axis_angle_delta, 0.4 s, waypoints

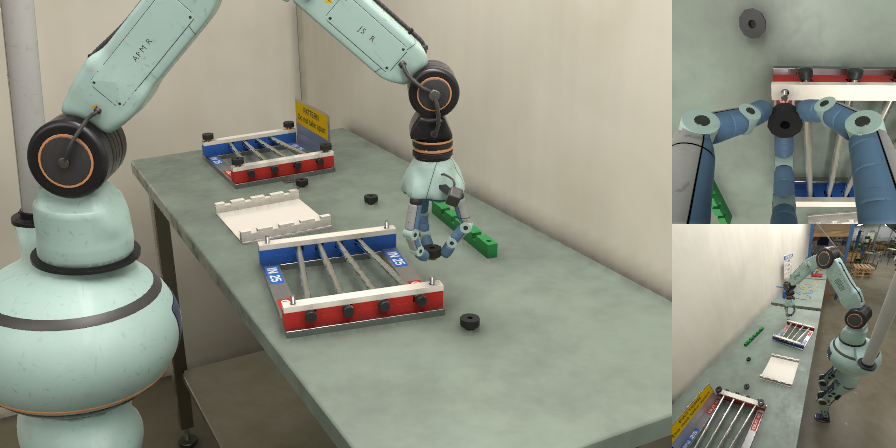R 467 -233 110, 0 0 -100, -75 66 0, 24, tips 0 -20 146, 18 10 146, -16 9 146. Base. Camera -149 -1251 623, 38 85 -37, 91 -42 -4

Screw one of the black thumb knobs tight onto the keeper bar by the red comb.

position: -0.1 -0.2 -3.1; rotation: 0.44 0.82 -0.35 0.1; gripper: 0.9; thumb: 0.0 0.8 -0.3; index: -1.1 -0.7 -0.5; middle: 1.1 -0.6 -0.5
base: 0.0 0.0 0.0
